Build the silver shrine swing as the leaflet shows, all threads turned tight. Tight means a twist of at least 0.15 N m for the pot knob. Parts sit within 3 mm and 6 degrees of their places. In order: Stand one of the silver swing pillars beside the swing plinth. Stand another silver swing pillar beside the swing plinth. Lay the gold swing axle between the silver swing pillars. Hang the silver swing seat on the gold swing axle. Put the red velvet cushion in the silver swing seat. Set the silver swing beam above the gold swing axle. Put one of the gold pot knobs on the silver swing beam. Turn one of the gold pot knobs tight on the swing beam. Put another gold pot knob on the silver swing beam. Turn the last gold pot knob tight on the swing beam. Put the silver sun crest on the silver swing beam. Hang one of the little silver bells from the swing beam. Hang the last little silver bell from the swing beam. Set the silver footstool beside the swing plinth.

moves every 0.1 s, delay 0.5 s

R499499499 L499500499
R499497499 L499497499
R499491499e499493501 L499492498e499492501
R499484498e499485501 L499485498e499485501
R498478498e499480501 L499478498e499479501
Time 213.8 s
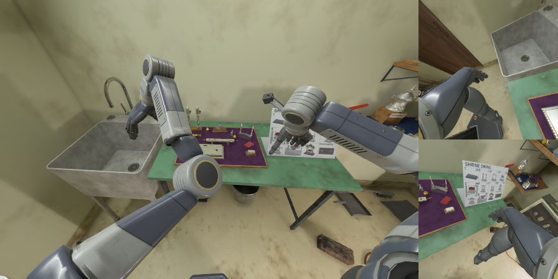C540 R568591346488599509582505558096t515488623i521606624m504606625r487607622l472604602e616556283 L444582359511598516598486517096t515512623i521394624m504394625r487393622l472396602e494572297 E498540

R498478498e499481502 L498478498e498479502
R499478499e499481502 L498479499e498479501
R499478499e500480501 L499479499e499478501
R499478499e499479501 L499478499e499478501
R499481499e499481501 L499481498e499481501
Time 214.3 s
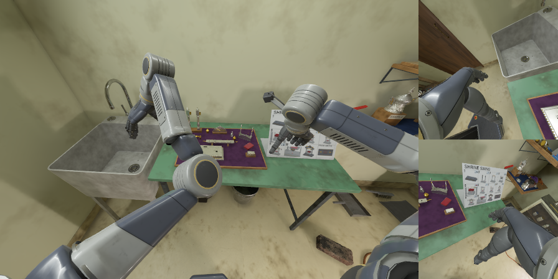C540 R568589346488599509582505558096t515488623i521606624m504606625r487607622l472604602e616555283 L444581359511598516598486517096t515512623i521394624m504394625r487393622l472396602e494571297 E498540

R499482498e500483501 L499482498e499482501
R499479498e500481501 L499480499e499480501
R499477499e499479501 L499478499e499478501
R499481499e499481501 L499481498e499481501
R498485499e500484501 L499485498e499484500
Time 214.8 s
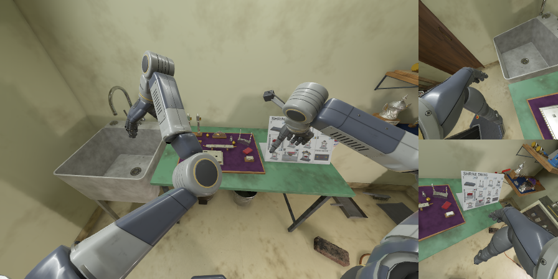C540 R568589346488599509582505558096t515488623i521606624m504606625r487607622l472604602e615555283 L444580359511598516598486517096t515512623i521394624m504394625r487393622l472396602e494571297 E498540

R499490498e500487501 L498490499e500488500
R499496498
R499499499
hold
hold
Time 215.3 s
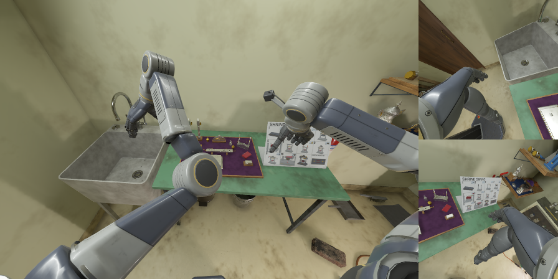C540 R568590346488599509582505558096t515488623i521606624m504606625r487607622l472604602e616556283 L444581359511598516598486517096t515512623i521394624m504394625r487393622l472396602e494571297 E498540

L499499498
hold
L497499499501499501500
L494499500503498503500
L491499501504496505500
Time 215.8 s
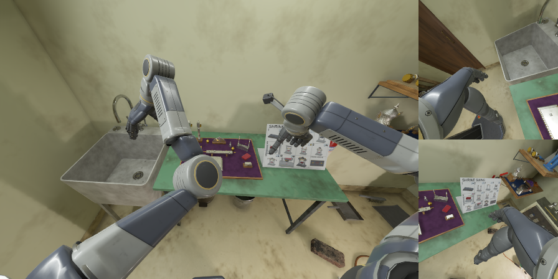C540 R568591346488599509582505558096t515488623i521606624m504606625r487607622l472604602e616556283 L444582359511598516598486517096t515512623i521394624m504394625r487393622l472396602e494572296 E498540

L489498502506494507500
L485496503509493510500
L483493504511492512500
L482491504513491514500
L481488504516491516500
L482484505519492517500e493526497
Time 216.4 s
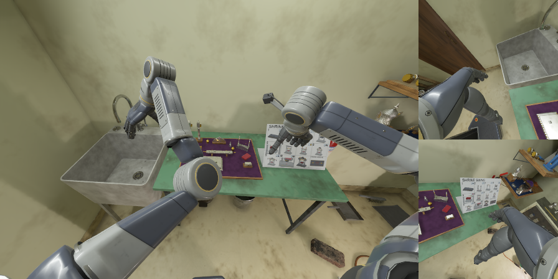C540 R568591346488599509582505558096t515488623i521606624m504606625r487607622l472604602e616556283 L440582360502597523597492522096t515512623i521394624m504394625r487393622l472396602e494575296 E498540

L485480505521492519500e491529496
L489476505524494521500e492530493
L495471505527497521500e491531491
L504467504529501522500e489533489
L514465502531505522500e487535487
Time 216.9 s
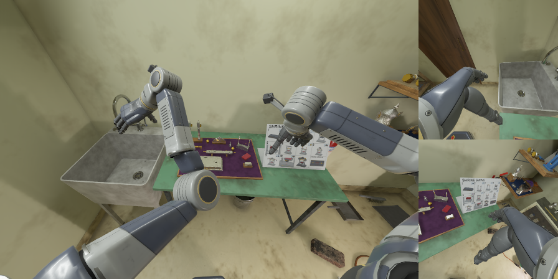C540 R568591346488599509582505558096t515488623i521606624m504606625r487607622l472604602e616556283 L430575364471584546592511538096t515512623i521394624m504394625r487393622l472396602e492586294 E498540

L525465501532509522500
L533466499530513524500
L538467497525515529500
L533471498515511537500
L519478503505503542500e456525495
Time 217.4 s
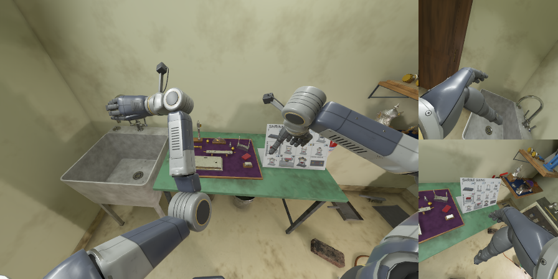C540 R568591346488599509582505558096t515488623i521606624m504606625r487607622l472604602e616556283 L430557369445532577583523550096t515512623i521394624m504394625r487393622l472396602e487604289 E498540

L510485509499500542500e453518499
L511494514497503539500e456514498
L516503516496508535500e459513496
L519510515494513531500e460510495
L522512510492517526500e461507494
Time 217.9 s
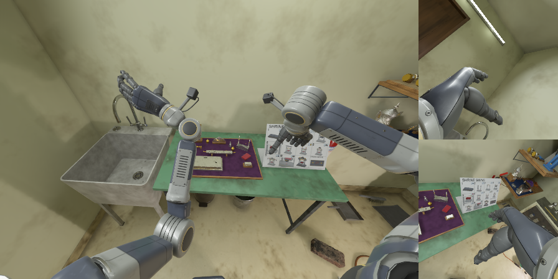C540 R568591346488599509582505558096t515488623i521606624m504606625r487607622l472604602e615556283 L448538370464473589569556545096t515512623i521394624m504394625r487393622l472396602e471621282 E498540

L524511502492520521500
L526511496490522516500
L525517493487522513500
L523526491483520511500
L518535490480517510500
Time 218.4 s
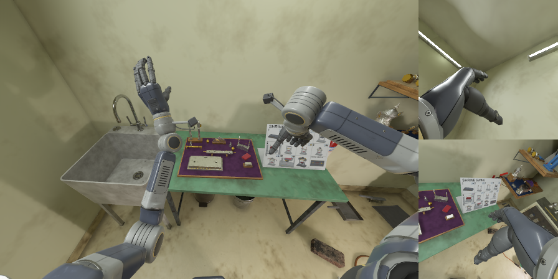C540 R568591346488599509582505558096t515488623i521606624m504606625r487607622l472604602e616556283 L460540378502470595528592528096t515512623i521394624m504394625r487393622l472396602e449628278 E498540

L513542489477514508500e467498486
L507548488474511506500e469498484
L502552487472507504500e471498483
L497554484472504502500e474498481
L492554482472501500500e476498480
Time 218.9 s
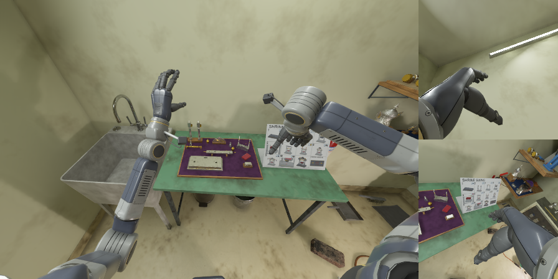C540 R568591346488599509582505558096t515488623i521606624m504606625r487607622l472604602e616556283 L476555375542503591509599493096t515512623i521394624m504394625r487393622l472396602e430629273 E498540

L488553480472498499500e479497480
L486552478472495499500e481497479
L484549475474493498500e484497479
L482545474476491497500e486497480
L481541473477490496500e488497481
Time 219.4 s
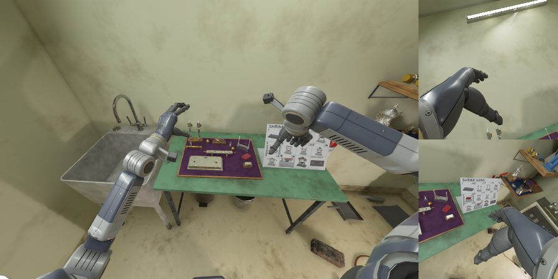C540 R568591346488599509582505558096t515488623i521606624m504606625r487607622l472604602e616556283 L477586367551548571501583444096t515512623i521394624m504394625r487393622l472396602e417629262 E498540

L482537473479489496500e490497483
L483532473481489497500e491497484
L483528473483489497500e493497485
L484525474484489497500e494497486
L486521476486489497500e496497488
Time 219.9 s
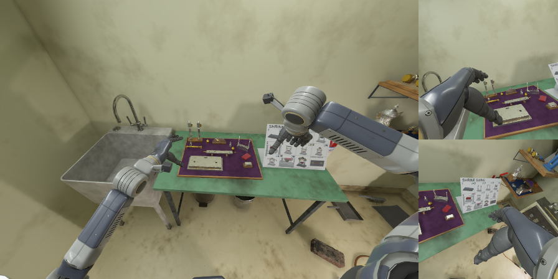C540 R568591346488599509582505558096t515488623i521606624m504606625r487607622l472604602e616556283 L468614353546574549516547413096t515512623i521394624m504394625r487393622l472396602e409628249 E498540

L488517478489490497500e497498489
L490515480490491498500e498499491
L491512483491492498500e499499493
L493509485493493498500e499499494
L495507488495494499500e499500495
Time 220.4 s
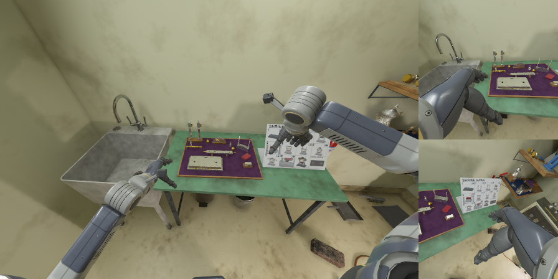C540 R568591346488599509582505558096t515488623i521606624m504606625r487607622l472604602e616556283 L459630339543584534539516409096t515512623i521394624m504394625r487393622l472396602e407628239 E498540

L496505491497496500500
L498502494498498500500
hold
hold
L500500499
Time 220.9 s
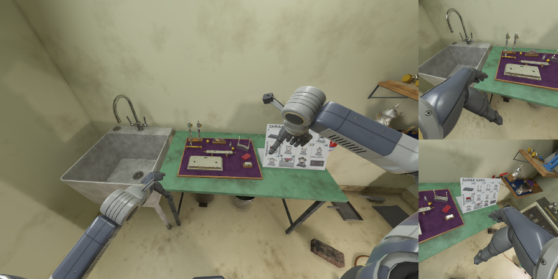C540 R568591346488599509582505558096t515488623i521606624m504606625r487607622l472604602e616556283 L454636330542586528553502415096t515512623i521394624m504394625r487393622l472396602e406627234 E498540

hold
hold
R500501499
R500505500500499501500
R501511501500498501500e502513499
R501517501500497502500e502521499
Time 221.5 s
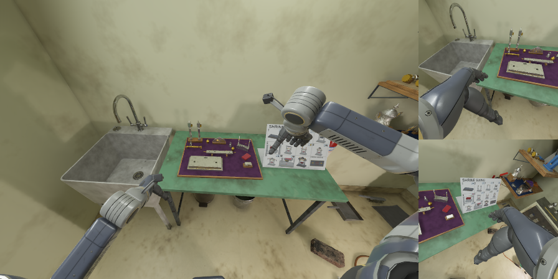C540 R568591346488599509582505558096t515488623i521606624m504606625r487607622l472604602e616556283 L454637328542587527554500416096t515512623i521394624m504394625r487393622l472396602e406627233 E498540

R500521502500496503500e504525497
R500525502501495503500e505529493
R499530501501494503500e503535492 Le499499500
R496532501501493504500e500540491
R493533500502493504500e498542489 L499500499
R490535498503492504500e495544487
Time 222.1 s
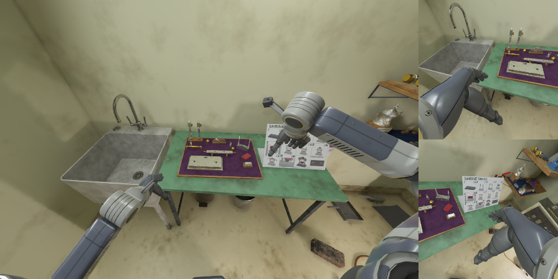C540 R568597347485598509579507561096t515488623i521606624m504606625r487607622l472604602e617564282 L454637328542587527554500416096t515512623i521394624m504394625r487393622l472396602e407627233 E498540

R487533498503492505500e494545484
R484531497504492505500e490544483
R482529496505492505500e486544481
R480526495505492505500e483543480
R478521494506493505500e480540480
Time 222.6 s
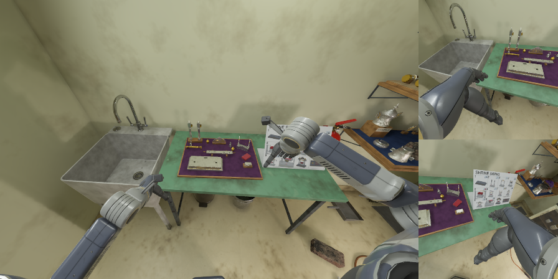C540 R566615348477597508570511570096t515488623i521606624m504606625r487607622l472604602e617587276 L454637329542587527554500416096t515512623i521394624m504394625r487393622l472396602e406627233 E498540

R477517495507494504500e478536481
R477513495507494504500e477532482
R478509496506495504500e477528483
R481506496506496503500e478523485
R483503497506496502500e480519487
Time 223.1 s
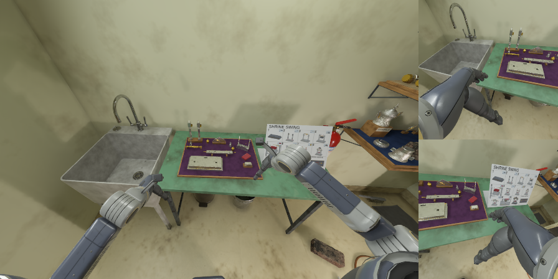C540 R556631347466593511557511581096t515488623i521606624m504606625r487607622l472604602e609610266 L454637329542587527554500416096t515512623i521394624m504394625r487393622l472396602e406627233 E498540

R485502497505497502500e483515489
R489501498504498502500e486511492
R493500498503499501500e490508494
R496499498e494504497
hold
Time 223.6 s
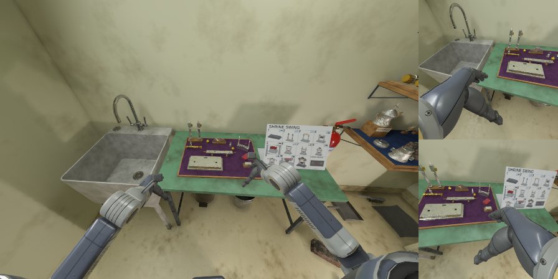C540 R544636345458589519548504588096t515488623i521606624m504606625r487607622l472604602e597625256 L454637329542587527554500416096t515512623i521394624m504394625r487393622l472396602e406627233 E498540

hold
hold
hold
hold
R500499498
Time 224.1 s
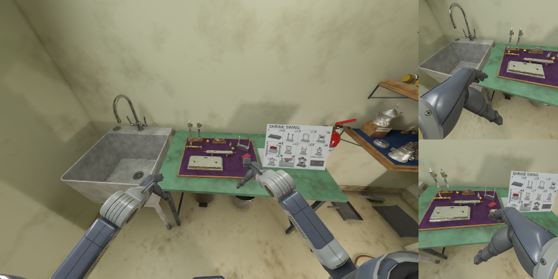C540 R539637345456587523546500589096t515488623i521606624m504606625r487607622l472604602e593629253 L454637329542587527554500416096t515512623i521394624m504394625r487393622l472396602e406627233 E498540

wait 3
B502500500
B506500499
B513500498
B521500497
B528500496
B534500495
B540500495
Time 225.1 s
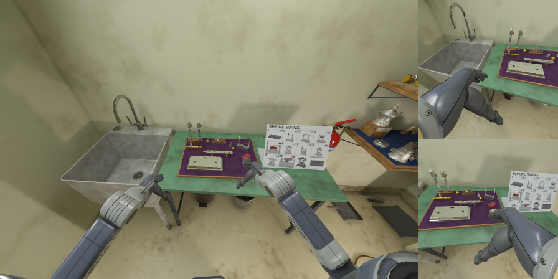C540 R539637345456587523546500589096t515488623i521606624m504606625r487607622l472604602e593629254 L454637329542587527554500416096t515512623i521394624m504394625r487393622l472396602e406627235 E498540

B545500494
B548500493
B552500493
B555500493
B557499492
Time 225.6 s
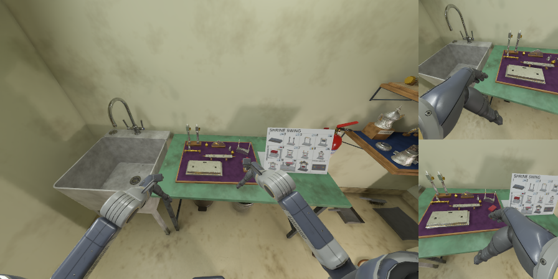C540 R539637345456587523546500589096t515488623i521606624m504606625r487607622l472604602e592629256 L454637329542587527554500416096t515512623i521394624m504394625r487393622l472396602e406627237 E498540

B558499492
B559500492
B558500492
B556500492
B554500493
